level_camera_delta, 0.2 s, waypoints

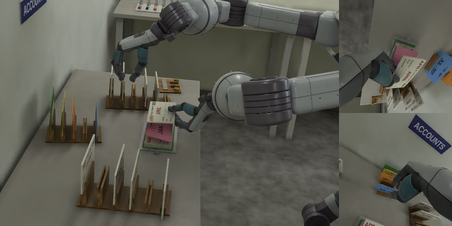R -87 654 1671, -13 99 0, -99 -13 5, 15, tips 21 40 153, 33 75 154, 9 75 154. L 78 802 1724, -77 11 63, -9 -99 6, 0, tips 22 -48 153, 32 -66 155, 6 -68 154. Base. Camera 907, 4 42 91, 100 -8 0

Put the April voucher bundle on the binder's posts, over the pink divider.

R500500500500500500499t500500500i500501500m499500500 L498505501499499495500t504464483i497525488m501513494 B500500500
